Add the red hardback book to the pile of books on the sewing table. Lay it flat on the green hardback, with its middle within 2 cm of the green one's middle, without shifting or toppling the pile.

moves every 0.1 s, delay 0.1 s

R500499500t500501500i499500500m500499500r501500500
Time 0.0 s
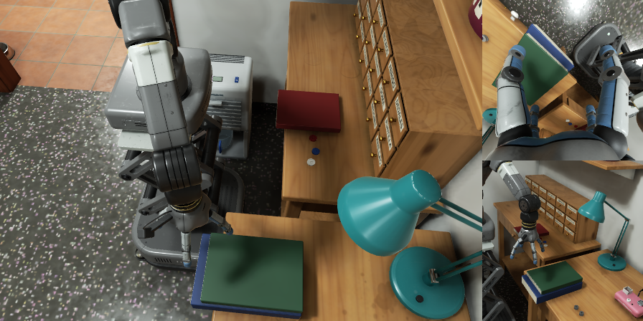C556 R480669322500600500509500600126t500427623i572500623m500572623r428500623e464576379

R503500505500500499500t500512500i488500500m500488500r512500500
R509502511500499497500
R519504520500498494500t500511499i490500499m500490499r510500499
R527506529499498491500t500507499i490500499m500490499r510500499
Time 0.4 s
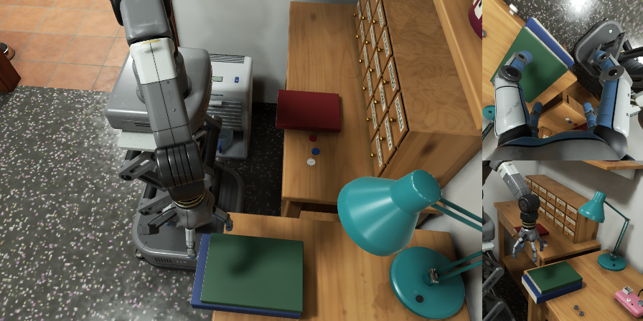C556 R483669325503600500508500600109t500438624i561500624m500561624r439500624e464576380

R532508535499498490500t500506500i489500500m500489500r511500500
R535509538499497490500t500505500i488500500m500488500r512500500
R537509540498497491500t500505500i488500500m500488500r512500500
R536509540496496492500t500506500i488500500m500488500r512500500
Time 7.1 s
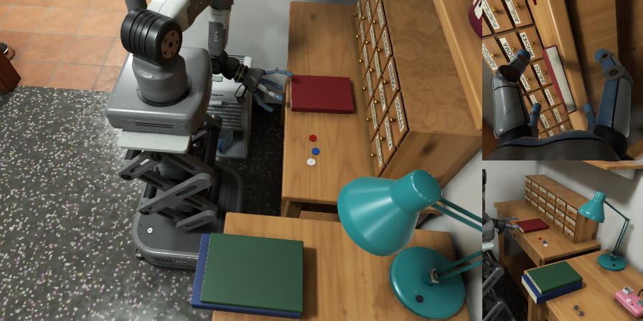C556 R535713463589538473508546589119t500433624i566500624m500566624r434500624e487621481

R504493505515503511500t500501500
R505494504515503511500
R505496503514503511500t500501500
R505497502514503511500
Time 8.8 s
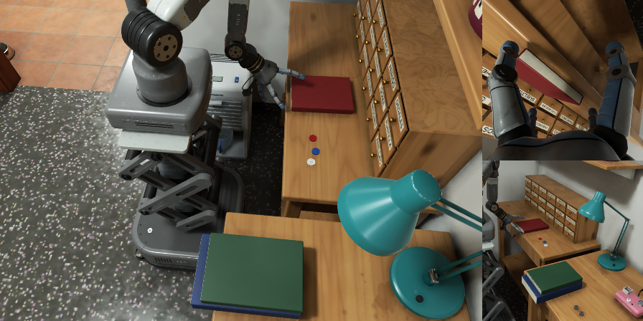C556 R538712465568573496506500600126t500409612i590500614m500590614r410500614e498602466

hold
Rt500495494
hold
Rt500495495
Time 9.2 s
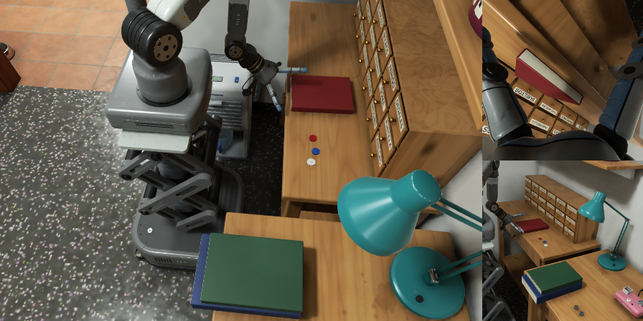C556 R538712465568573496506500600126t500396601i604500600m500604600r396500600e498602466

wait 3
R507501498t500503503i492500508m500492508r508500507
R515503497t500512509i488500510m500488510r512500510
R523504496t500511509r510500508
R527504496t500505503i493500504m500493504r507500504
R525502497
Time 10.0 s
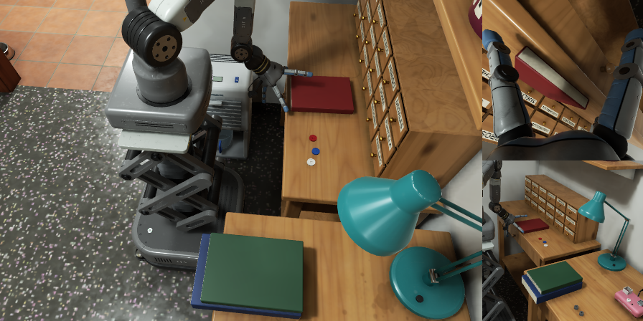C556 R544713464568573496506500600126t500410614i593500610m500593610r407500610e501603463

R518501498t500497495
R509500498t500493494i497500502m500497502r503500502
R503499499t500498499i492500505m500492505r508500505
Rt500497497i499500500m500500501r501500500
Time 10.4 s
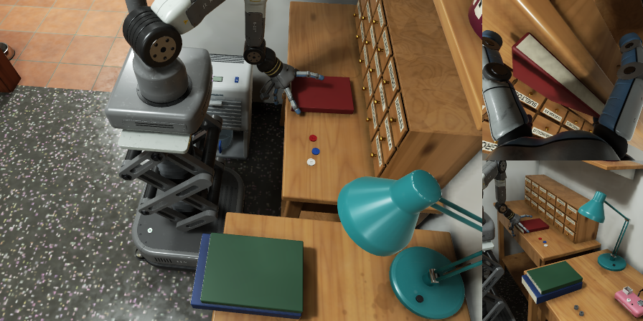C556 R552715463568573496506500600126t500406609i590500612m500590612r410500612e505605459

Rt500503501i496500502m500496502r504500502
Ri497500503m500497503r503500503
Rt500510508m500494504
Rt500512509
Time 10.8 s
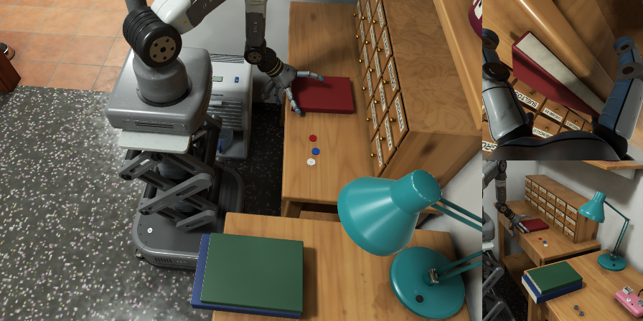C556 R552715463568573496506500600126t500406608i585500615m500585616r415500615e505605459

Rt500512509i495500503m500499500r505500503
Rt500501501i497500502m500497502r503500502
Rt500500499i493500503m500492504r507500503
Rt500501500i492500504m500489506r508500504
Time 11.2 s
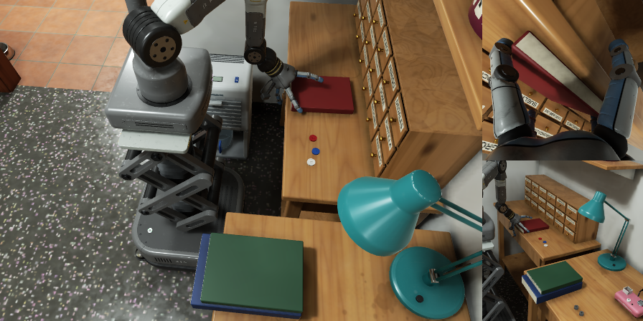C556 R552715463568573496506500600126t500416616i581500618m500584616r419500618e505605459

R498499499t500505502i490500504m500488506r510500504
R492499499
R485499500
R479499501t500504503i498500501r502500501
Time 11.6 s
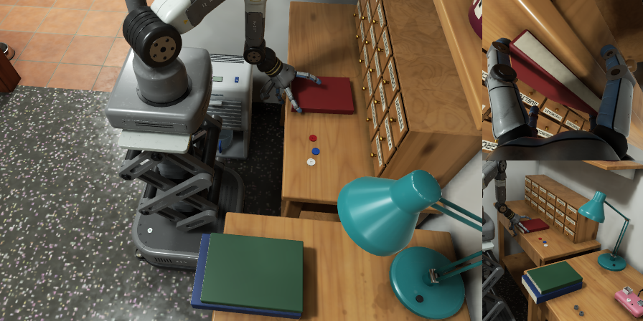C556 R550714463568573496506500600126t500416616i571500622m500580619r429500622e504605461

R476499501
R477499501i501500500m500494503r499500500
R481500500t500503502m500497502
R489500500t500501501m500499501
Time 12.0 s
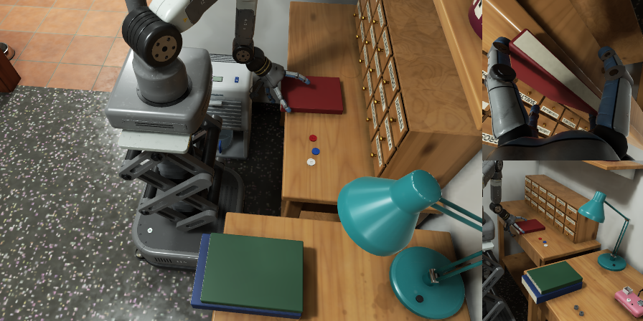C556 R542714464568573496506500600126t500415616i571500623m500579619r429500623e501604464

Rt500499499m500500499
Rt500497497i503500500m500502498r497500500
R499499499t500495496i505500499m500504497r495500499
Rt500489490i519500488m500514490r481500488
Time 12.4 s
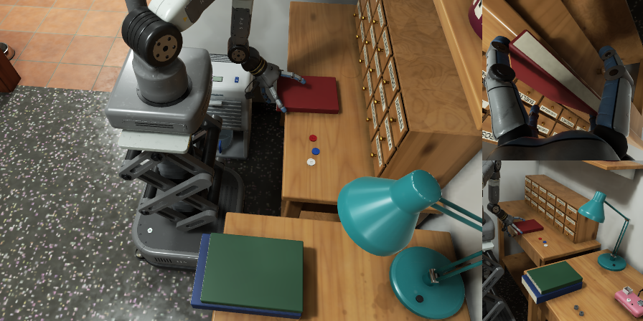C556 R540715464568573496506500600126t500414615i572500623m500581618r428500623e500604465

Rt500494495i517500489m500511492r483500489
Rt500500499m500505496r487500491
Rt500503503
R499495501498499498500t500503503i502500498
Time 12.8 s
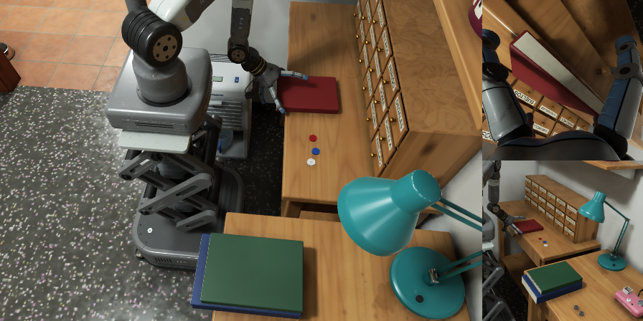C556 R540714464568573496506500600126t500406608i589500613m500591611r411500613e500604465

R499491502496498496500
R500490505493497494500
R500491509490495492500t500506505i495500504m500494505r505500503
R500495511489494490500t500512509i488500509m500488509r511500508
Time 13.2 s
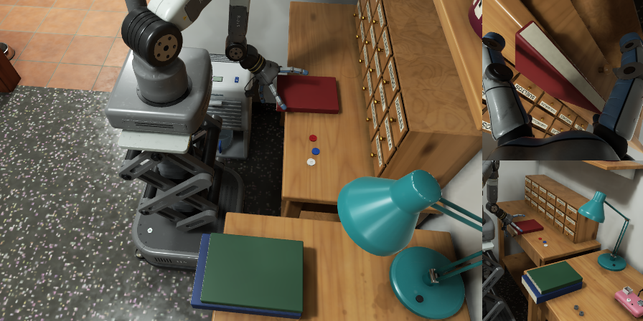C556 R540712465572569494503506600126t500409611i591500611m500589612r409500612e498604468

R499499511489493488500t500513508i488500508
R497502509489493488500t500514508i486500509m500487508r513500508
R495505507489493488500t500511505i486500506m500485505r514500506
R493507505488493488500i487500504m500485503r514500504
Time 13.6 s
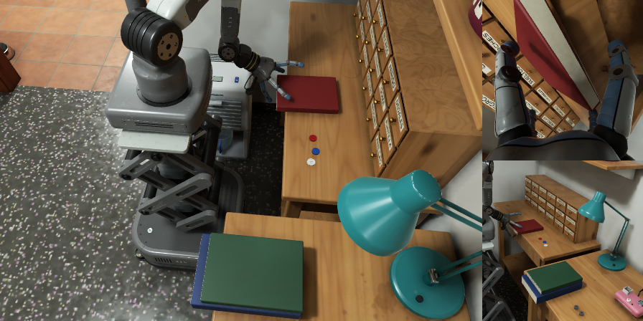C556 R539711470584553491495525597126t500425622i577500621m500576621r422500620e492614477

R492507503488494488500t500506501i487500501m500489501r511500502
R492506501489494488500t500504500i488500500m500489500r513500501
R491505498489494488500t500504500i490500500m500489500r512500500
R489504496489495488500t500508500i489500500m500489500r511500500
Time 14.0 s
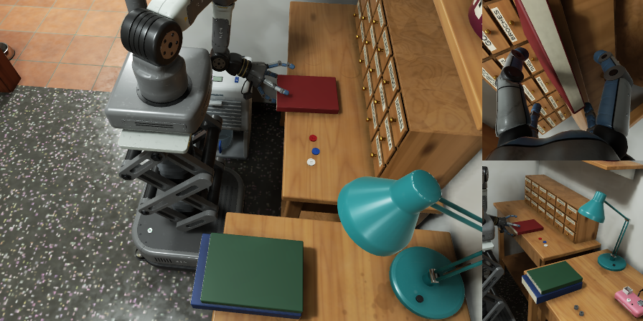C556 R537714472592538491492540591116t500432624i562500624m500562624r436500623e488624481

R488503494489496487500t500510500i489500500m500489500r511500500
R486502492488496487500t500510500i489500500m500489500r511500500
R485502491488497488500t500509500i489500500m500489500r511500500
R484501490489498488500t500508500i489500500m500490500r511500500
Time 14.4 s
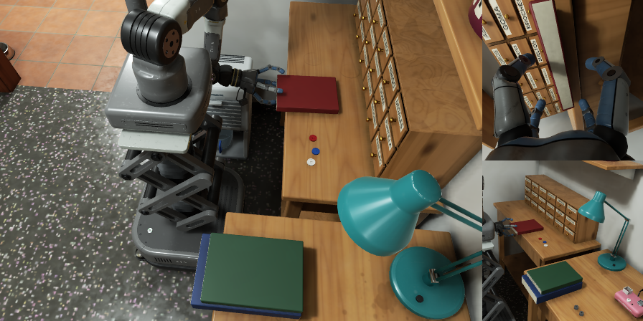C556 R531715469598516493496559581090t500444624i548500624m500547624r451500623e480640485

R484500490489498489500t500509500i496500500m500495500r505500500
R487500491491499492500t500509500i495500500m500496500r505500500
R492500493494500495500t500509500r503500500
R496499496497500497500t500501499i498500499r502500499
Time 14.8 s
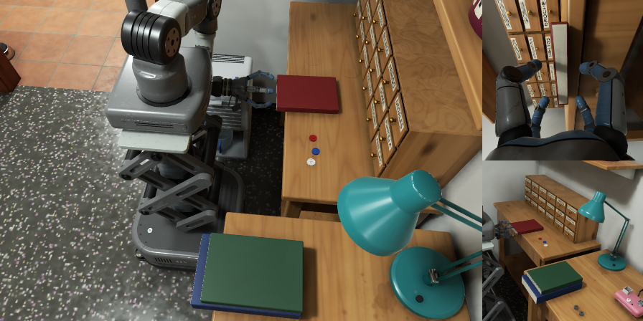C556 R526715466600502494503569572073t500453624i542500624m500541624r458500623e475648485

Rt500502499i492500498m500492498r509500498
Rt500504500i499500500m500499500r501500500
Rt500505500i496500500m500495499r504500500
R501499499i503500501m500503501r497500501
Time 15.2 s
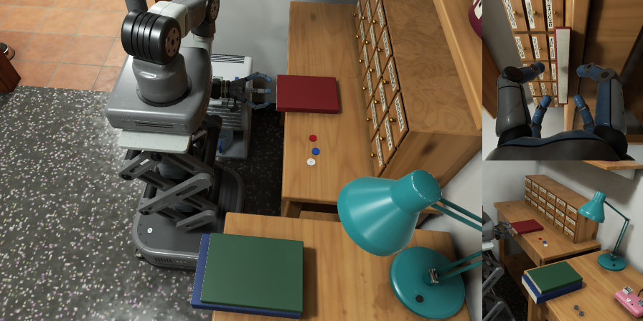C556 R525715465600500494505571570063t500459623i536500623m500536623r464500623e474649485

R506499500500501500500m500503500
R513499501500502500500m500503500
R518498500500502500500i501500500
R520498498t500505500i495500500m500495500r505500500
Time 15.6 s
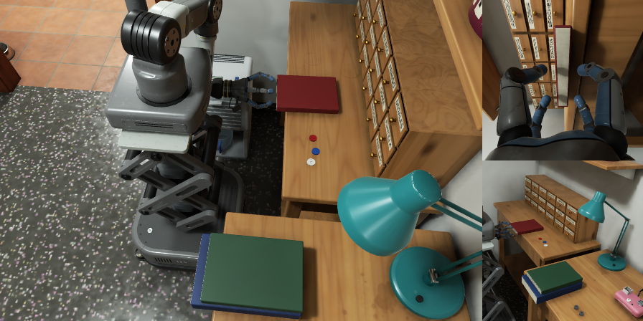C556 R528715465600500492506571570063t500461623i538500623m500538623r462500623e477649484

R519499497m500495500
R516499497t500505500i495500500m500495500r505500500
Rt500503499i495500499m500495499r505500499
R502499499t500509498i487500497m500487497r513500497
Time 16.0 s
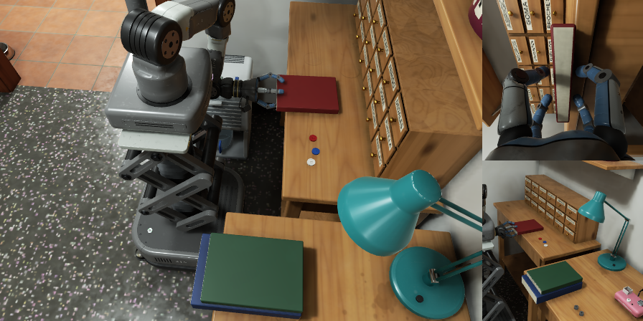C556 R536715465600500491507571570055t500466623i534500623m500534623r466500623e485648480

Rt500503499i495500499m500496499r505500499
Rt500508498i489500497m500489497r511500497
Rt500502501i498500501m500499501r502500501
Ri503500502m500502502
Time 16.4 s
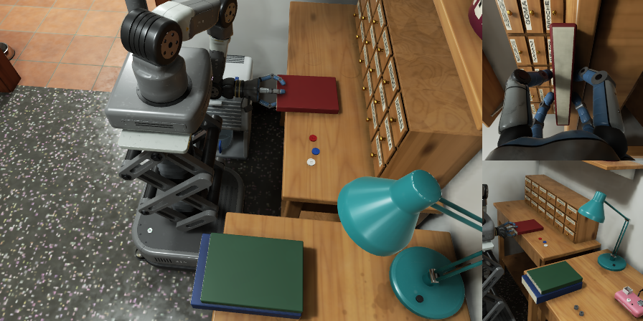C556 R537715465600500491506571570038t500473621i525500621m500525621r476500621e486648479

R499498500t500501502m500505502r496500502
Rt500503501
Rt500504500
R500499499t500505500i501500500
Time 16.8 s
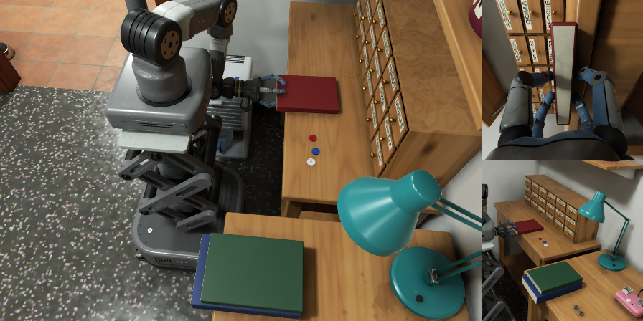C556 R537715465600500491506571570040t500476623i529500624m500529623r473500623e486648480

Rt500505500
Rt500508497i486500495m500487496r513500496
Rt500516491i474500488m500475489r525500488
Rt500522486i467500481m500468482r532500481
Ri470500483m500471484r526500485
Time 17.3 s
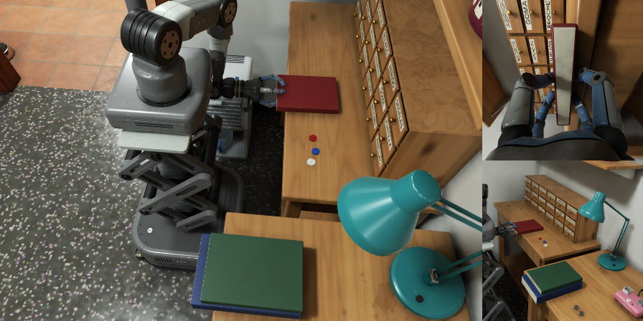C556 R537715465600500491506571570032t500479623i525500622m500525622r479500621e486648479

R499496499t500520488m500472485
R499490500501501500500
R499483500501502500500
R500478501500503500500
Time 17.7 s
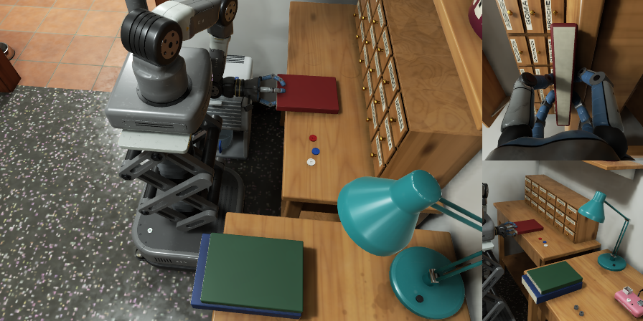C556 R537713465600501490506571570031t500480622i524500622m500524621r479500621e486644481

R501476502500503499500
R501479502500503498500
R501486501500503499500
hold
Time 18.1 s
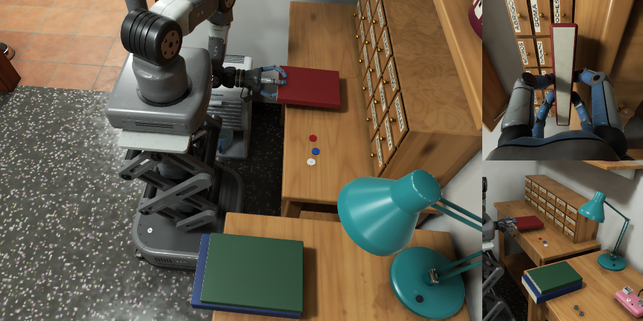C556 R537705466599501486509571570031t500480622i524500622m500524622r479500621e486636482

hold
R499498499500500498500
Rt500520489i471499484r526499485
Ri471499484r526499485
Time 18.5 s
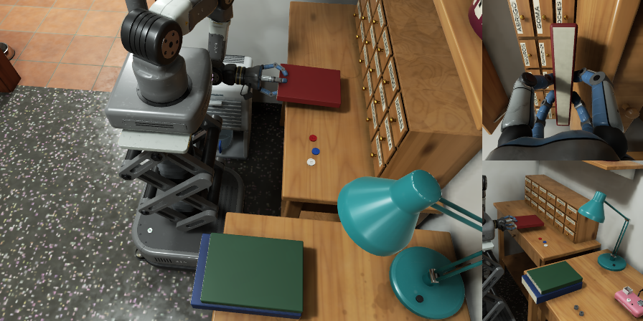C556 R537704466599501485510571570031t500480622i524500622m500524622r479500621e486635482

R501498497500501498500i471498484r526499485
R503497492499504498500i471498484r526498485
R506495485499508499500i471498484r526498485
R510494477500513499500i471498484r526498485
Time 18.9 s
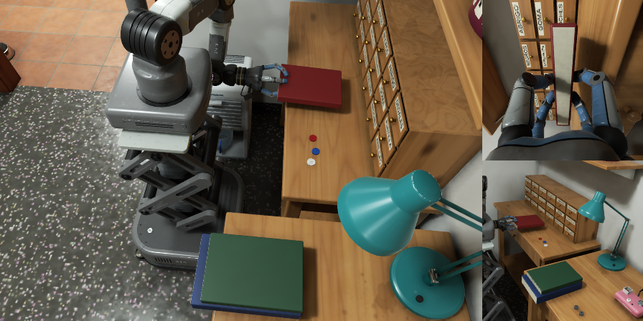C556 R538704464598500483512571569031t500480622i524500622m500524622r479500621e487636482

R511493469500516499500i471498484m501472485r526498485
R511493462500518499500i471498484m501472485r526498485
R509492456500518499500i471498484m501472485r526498485
R506490450500517499500i471498484m501472485r526498484
